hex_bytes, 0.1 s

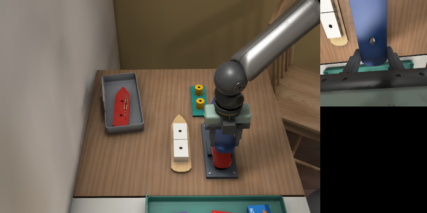R 158 805 708, 3 100 3, 100 -3 -1, 53. Base. Camera 929, -1 69 72, 100 2 0

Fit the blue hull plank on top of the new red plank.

8018028D68297DD8019B9800800800
